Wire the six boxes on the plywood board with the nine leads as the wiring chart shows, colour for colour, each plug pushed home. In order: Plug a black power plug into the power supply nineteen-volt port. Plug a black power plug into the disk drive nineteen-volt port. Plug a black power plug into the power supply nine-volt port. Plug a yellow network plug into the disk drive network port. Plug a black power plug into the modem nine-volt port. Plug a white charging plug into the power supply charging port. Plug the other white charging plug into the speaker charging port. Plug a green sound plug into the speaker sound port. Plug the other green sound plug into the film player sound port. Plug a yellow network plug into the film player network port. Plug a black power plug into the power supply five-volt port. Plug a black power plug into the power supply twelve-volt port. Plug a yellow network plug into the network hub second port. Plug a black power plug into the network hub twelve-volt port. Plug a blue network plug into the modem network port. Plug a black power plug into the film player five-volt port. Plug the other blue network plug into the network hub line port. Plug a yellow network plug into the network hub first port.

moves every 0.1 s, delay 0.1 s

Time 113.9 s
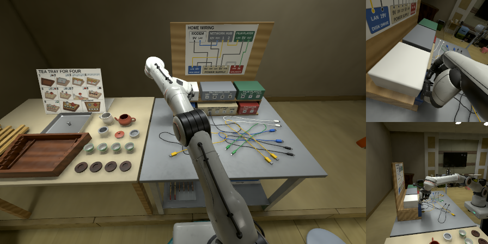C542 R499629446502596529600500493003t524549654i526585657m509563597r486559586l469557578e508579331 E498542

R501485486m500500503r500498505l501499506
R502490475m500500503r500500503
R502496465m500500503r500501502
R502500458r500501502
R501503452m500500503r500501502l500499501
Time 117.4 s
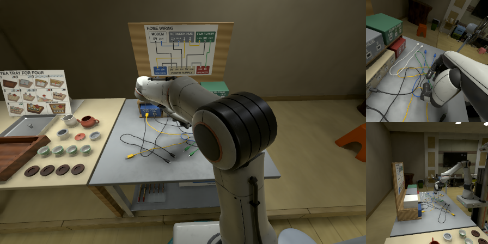C542 R501630395502596529600500493004t524549655i526585657m509562605r486557594l470555585e520541290 E498542

hold
R509500501500503500500
R518501503500507500500
R527503506500511500500
R534504507500514500500t500497500i499502500
R540505509501516500500t501492500i499507499
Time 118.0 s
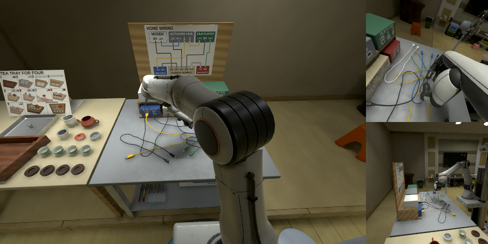C542 R509631397506596528598500481004t524549655i526585657m509562605r486557594l470555585e521542293 E498542

R544506510501518500500
R547506511500519500500t500495500
R546506511500519500500
R546505511501518499500
R547506511501518499500
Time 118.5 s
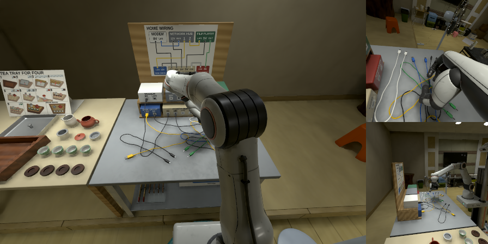C542 R533634403514596525586501449015t524541655i525592656m509562606r486557594l470555585e525546303 E498542

R546506510500519499500
R547506511500519499500
R546505511500518499500
R547506511501519499500
R546506511501519499500
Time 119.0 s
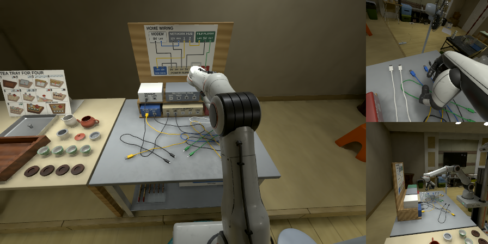C542 R561638410524596518560500420015t524540655i525592656m509562606r486557594l470555585e533558321 E498542

R547508511501519499500
R543514510501518499500
R539520509500517499500
R527525507500515499500
R514525504501512499500
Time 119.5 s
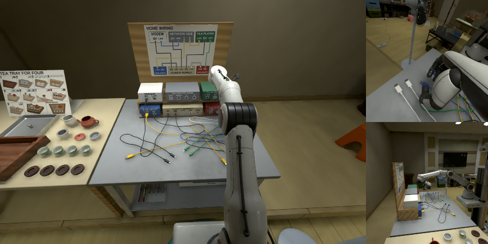C542 R581645414528595509532499405015t524540655i525592656m509562606r486557594l470555585e542574334 E498542

R504516501501506499500
R501505500
hold
hold
hold
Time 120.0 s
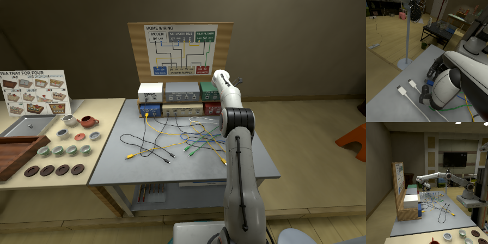C542 R584651415530595507524500403015t524540655i525592656m509562606r486557594l470555585e545582339 E498542

hold
hold
R499499499
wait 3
R508504502501501500500
R515509504
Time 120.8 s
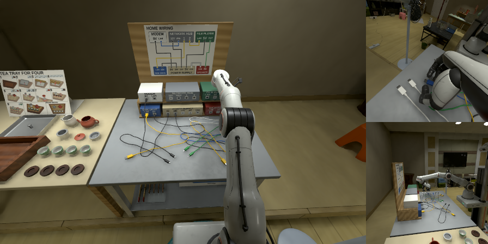C542 R583651415530595508525500403015t524540655i525592656m509562606r486557594l470555585e545582339 E498542

R519513505502501501500
R517514506503501501500
R513515505
R508515503
R503512501501500500500
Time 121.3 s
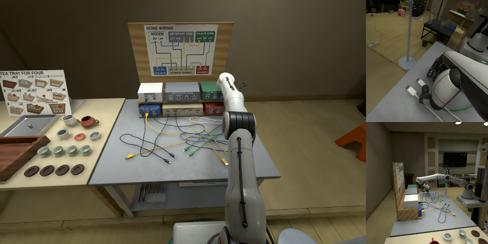C542 R591658419529595509522503403015t524540655i525592656m509562606r486557594l470555585e549589342 E498542

R501509500
R500504499
hold
hold
hold
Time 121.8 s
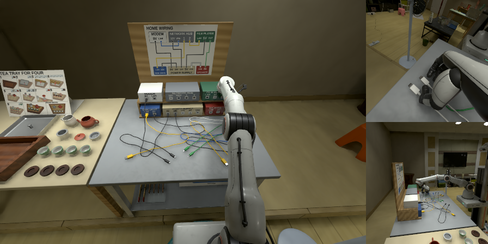C542 R592663419529595510522503403015t524540655i525592656m509562606r486557594l470555585e550590342 E498542

hold
R500500499
hold
R500500499
R500500499
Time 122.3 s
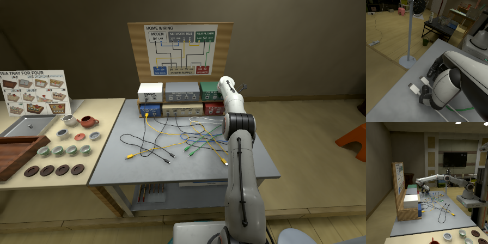C542 R592663419529595510522503403015t524540655i525592656m509562606r486557594l470555585e550590342 E498542

hold
R500500499
R500500498500501500500
R499500496500503500500
R499500495500505500500
